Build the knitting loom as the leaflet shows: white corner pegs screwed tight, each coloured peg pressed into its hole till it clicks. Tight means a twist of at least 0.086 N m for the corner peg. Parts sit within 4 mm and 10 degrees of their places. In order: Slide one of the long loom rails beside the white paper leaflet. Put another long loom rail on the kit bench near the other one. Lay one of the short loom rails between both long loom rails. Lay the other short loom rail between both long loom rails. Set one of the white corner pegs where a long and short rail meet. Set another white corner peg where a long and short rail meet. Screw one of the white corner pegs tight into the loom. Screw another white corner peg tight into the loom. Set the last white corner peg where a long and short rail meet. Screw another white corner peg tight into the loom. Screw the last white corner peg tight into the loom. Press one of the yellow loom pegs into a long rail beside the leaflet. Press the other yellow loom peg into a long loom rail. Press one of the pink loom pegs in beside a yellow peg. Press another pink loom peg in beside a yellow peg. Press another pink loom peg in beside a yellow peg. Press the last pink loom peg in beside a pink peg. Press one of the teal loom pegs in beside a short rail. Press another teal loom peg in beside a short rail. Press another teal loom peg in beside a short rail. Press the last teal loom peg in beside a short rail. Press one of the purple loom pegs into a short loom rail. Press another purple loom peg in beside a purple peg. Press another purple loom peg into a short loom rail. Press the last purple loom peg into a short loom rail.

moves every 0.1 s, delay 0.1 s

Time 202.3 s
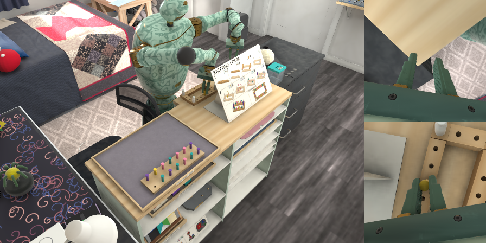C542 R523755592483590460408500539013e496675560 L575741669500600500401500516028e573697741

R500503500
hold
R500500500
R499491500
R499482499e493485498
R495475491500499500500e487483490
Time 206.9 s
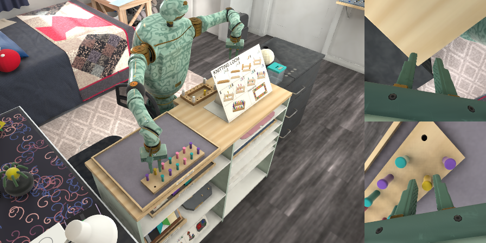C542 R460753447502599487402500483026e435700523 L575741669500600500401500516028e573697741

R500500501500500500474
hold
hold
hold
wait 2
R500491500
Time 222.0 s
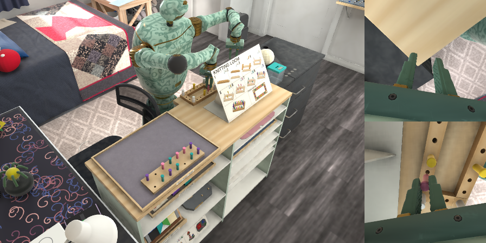C542 R529748598497600494409500540013e485678547 L575741669500600500401500516028e573697741

R499504500
R498507500
R499507500
R499506500
R499508500
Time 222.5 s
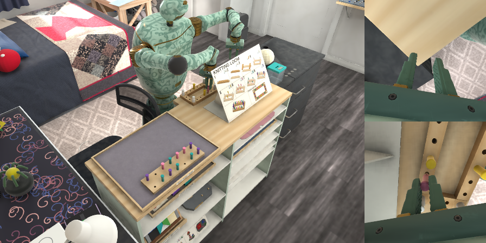C542 R529750598497600494409500540013e486680546 L575741669500600500401500516028e573697741

R499511500
R499514501
R498517502
R498514501
R499509501
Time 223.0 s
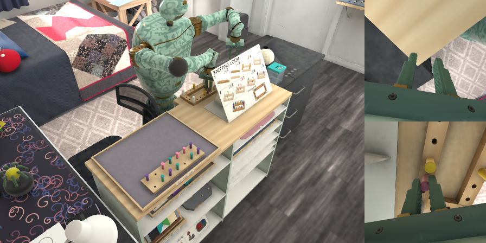C542 R529754598498600494409501540013e486682546 L575741669500600500401500516028e573696741

R499504500
R499499500
R499498501
R499498501
hold
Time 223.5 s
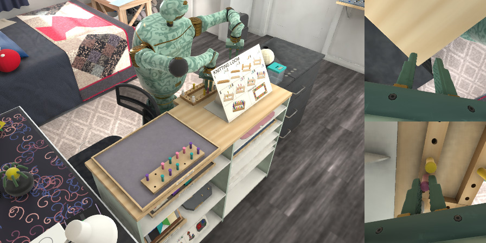C542 R529753598497600494408500540013e486682546 L575741669500600500401500516028e573697741

hold
R500502500
R500504500500500500513
R499504500
R499502500
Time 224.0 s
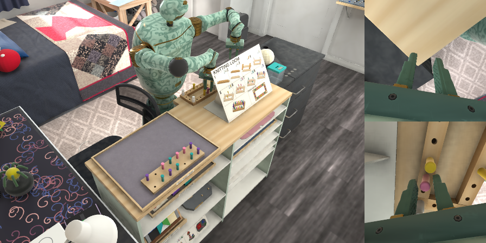C542 R529754598497600494408500540026e486682546 L575741669500600500401500516028e573697741

hold
R500499500
R500491500
R498482498
R490479488500497500500
R482481475500493500500
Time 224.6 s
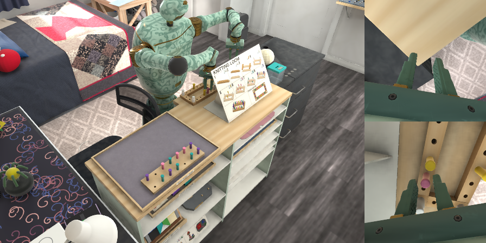C542 R528748597498600494408500540026e483678544 L575741669500600500401500516028e573697741

R474489464501490500500
R470497458501489500500
R468501455500488500500
R468502454500488500500
R469502453500489501500
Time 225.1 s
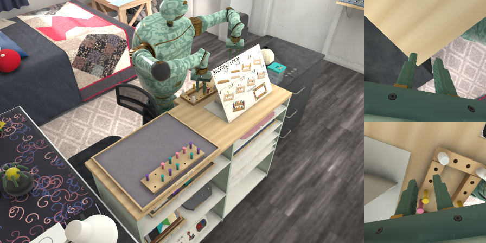C542 R513744576500600495402501521026e457681529 L575741669500600500401500516028e573697741

R471502452500490501500
R473502451500491500500
R475502450499492500500
R476502449499493501500
R478502448499493501500
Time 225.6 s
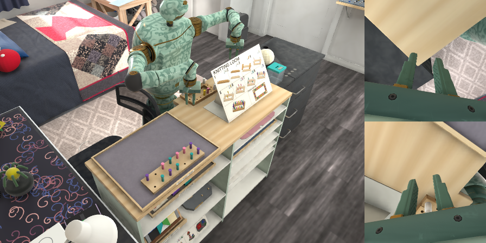C542 R499744552501600496400501505026e433687524 L575741669500600500401500516028e573697741

R481502447499494501500
R482502447500495501500
R483502447500496500500
R483502446499496500500
R483502446499496500500
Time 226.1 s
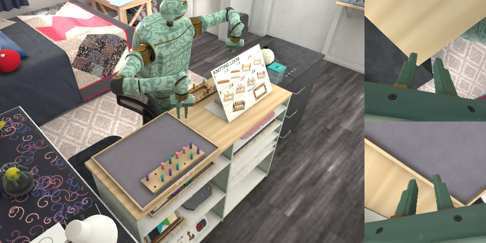C542 R488744521500600497400500493026e414693525 L575741669500600500401500516028e573697741

R483503446499496500500
R483503446499497500500
R484502446499497500500
R484502446499496500500
R484502447499496501500
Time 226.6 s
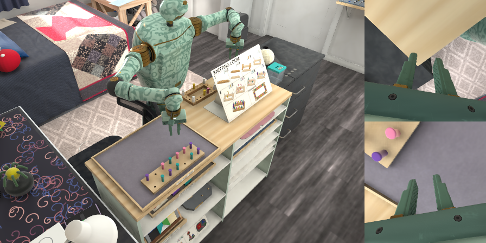C542 R480744494501600498401500487026e413695526 L575741669500600500401500516028e573697741

R484502446499496501500
R484502447499496500500
R485502451499496500500
R486503457499497500500
R490503468499498501500
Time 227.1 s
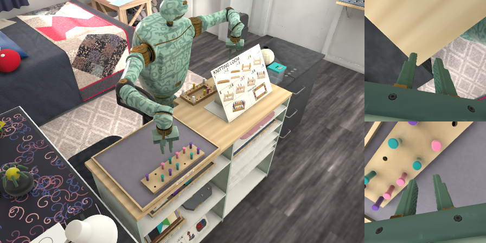C542 R471745466501600498402501479026e426696523 L575741669500600500401500516028e573697741

R493502478
R496501489498499500500
hold
R499502499
hold
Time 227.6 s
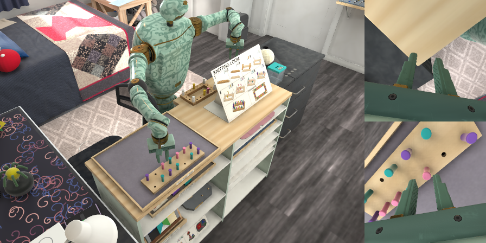C542 R468745456501600497403500477026e438696523 L575741669500600500401500516028e573697741

hold
R499509500
R499517500
R499519500
R500517500
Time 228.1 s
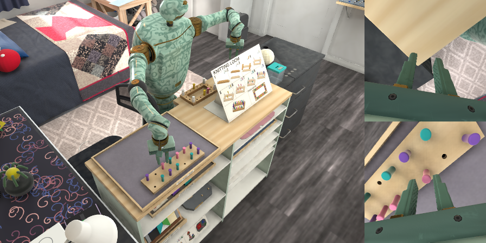C542 R468750455501600497403500477026e438699523 L575741669500600500401500516028e573697741

R500510500500500500500
hold
hold
R499501500500500500474
hold
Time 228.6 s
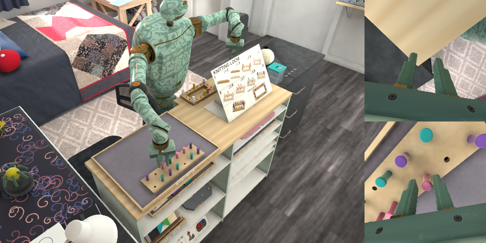C542 R468753455501600497403500477026e438700523 L575741669500600500401500516028e573697741

hold
hold
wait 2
R500491500
R500480502
R502471509500501500500e485483498
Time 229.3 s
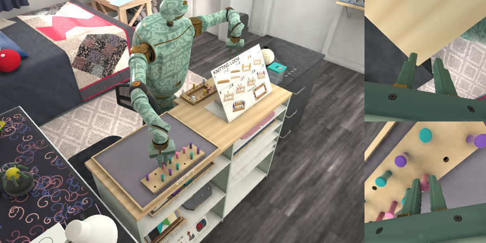C542 R468751455501600497403500477014e439699523 L575741669500600500401500516028e573697741

R505467517500503500500
R508478531501505500500
R512490544501506500500
R513498551501507500500
R514501553502508499500
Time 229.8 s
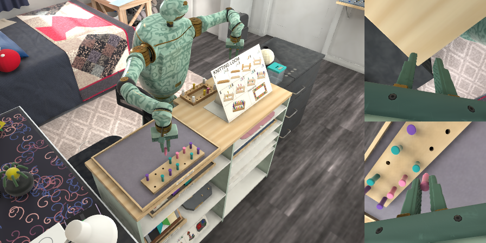C542 R472739471500600496401499485014e420694524 L575741669500600500401500516028e573697741

R514502553502508500500
R515501553502507500500e488493503
R515501553501507500500
R514501554501508500500
R514502553501508500500
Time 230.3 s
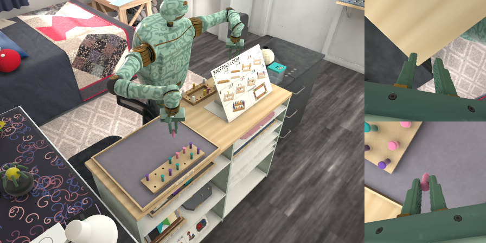C542 R480739497500600496400500498014e413692526 L575741669500600500401500516028e573697741

R515502553502508500500
R515501553502507500500
R515501553501507500500
R515502553501508500500
R515501553501508500500
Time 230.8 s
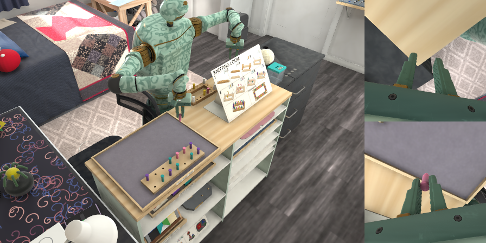C542 R488739525499600496401500512014e416690525 L575741669500600500401500516028e573697741

R515501553501507500500e526485498
R515502554501507500500
R515501554501508500500
R515501553501508500500
R514501553501507499500
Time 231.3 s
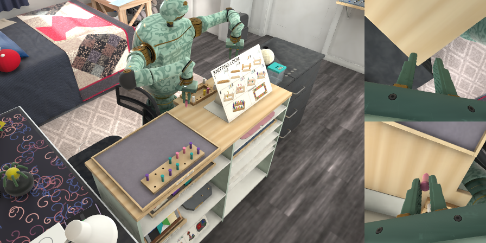C542 R496739554499600496404500527014e432683524 L575741669500600500401500516028e573697741

R514501554501507499500
R515501554502508500500
R515501554502508500500
R515501553501507500500
R514501553501507500500
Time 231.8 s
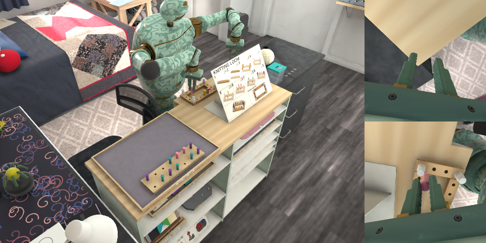C542 R505739582498600497409500541014e457674531 L575741669500600500401500516028e573697741

R514501554501508500500
R514502553501508499500
R513509546501506499500
R510517536502505499500
R505521522
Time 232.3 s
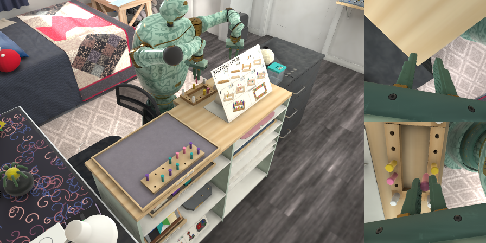C542 R512740609498600496415500553014e482667549 L575741669500600500401500516028e573697741

R502520509501501500500
R500512502
R500505501
hold
hold
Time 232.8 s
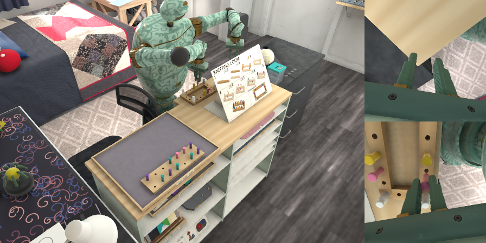C542 R514748615498600498417500555014e488671552 L575741669500600500401500516028e573697741

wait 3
R499501500
hold
hold
R498503500
R498505499
R499506499
R499506499
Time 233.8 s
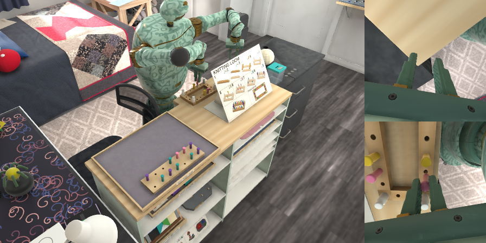C542 R514749614498600498417500555014e488672552 L575741669500600500401500516028e573697741

R499509500
R499512501
R499514501
R499516502
R499513502
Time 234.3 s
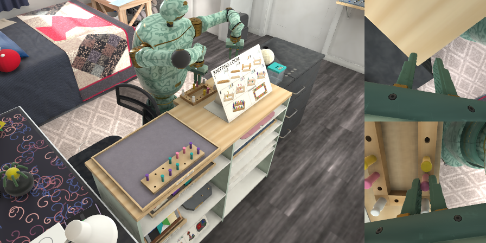C542 R513753614498600498417500555014e490675552 L575741669500600500401500516028e573697741

hold
R499503500
R499498500
R499497500
hold
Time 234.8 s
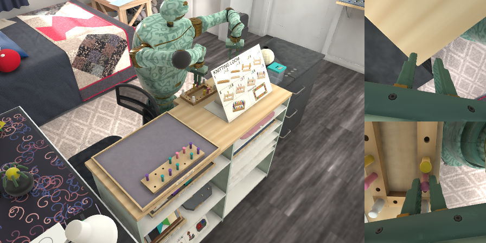C542 R513754615498600498417500555014e490675552 L575741669500600500401500516028e573697741

hold
hold
R499502500
R499504500500500500512
R500504500
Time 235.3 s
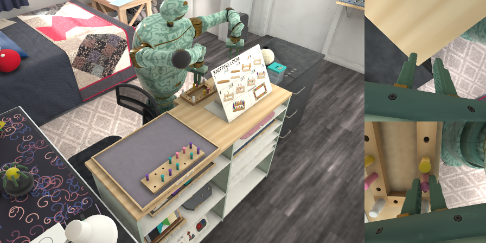C542 R513754615498600498417500555014e490675552 L575741669500600500401500516028e573697741

hold
hold
hold
R499501501
R499499501
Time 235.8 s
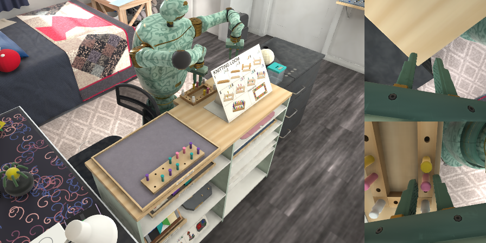C542 R513754615498600498417499555026e490675552 L575741669500600500401500516028e573697741

R499492500
R499483498
R497479487
R495480474
R493489461
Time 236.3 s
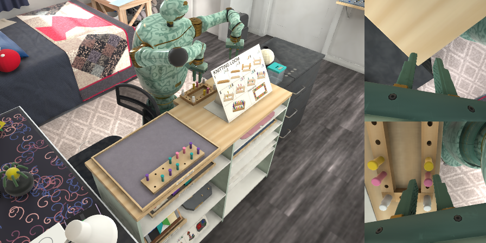C542 R512746611498600498417500555026e486671550 L575741669500600500401500516028e573697741

R491498453
R489502449500500500500
R489502448
R490502448499500500500
R490502448
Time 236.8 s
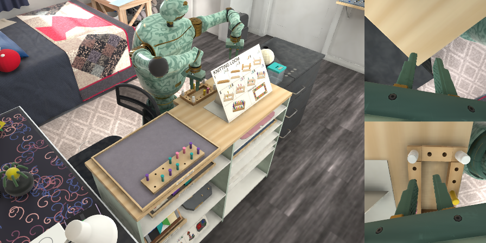C542 R507744582499600499417499555026e459675531 L575741669500600500401500516028e573697741

R490502448499500500500
R490502448
R489502448
R489502448
R490502448
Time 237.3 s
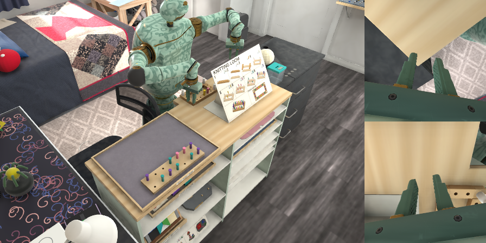C542 R501744554499600499417499555026e435682525 L575741669500600500401500516028e573697741

R490502448
R490502448
R490502448
R490502448
R490501448
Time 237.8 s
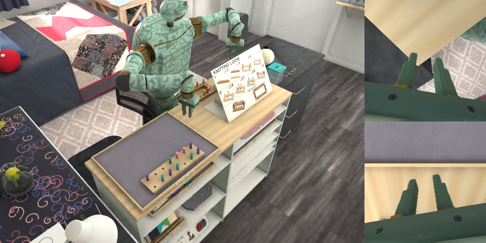C542 R496745528499600500416499555026e425686524 L575741669500600500401500516028e573697741

R490501448499501499500
R489502447500501499503
R489502448
R490502448
R490502448
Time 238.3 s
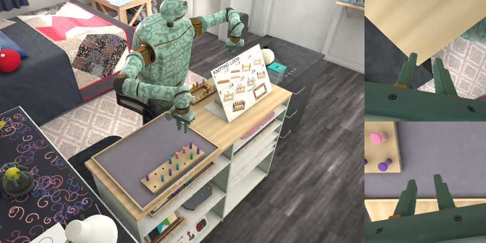C542 R490745500500600501417499556029e421690524 L575741669500600500401500516028e573697741

R491502449
R491502453
R492501459
R494502470
R497502480
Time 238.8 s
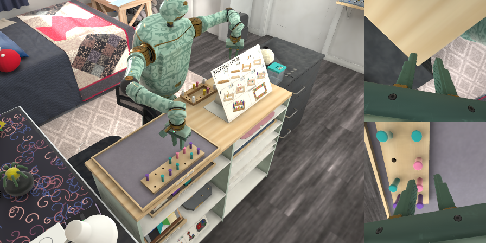C542 R485745475500600501417499556029e430692523 L575741669500600500401500516028e573697741

R498501490
hold
hold
R500501500
R500503500
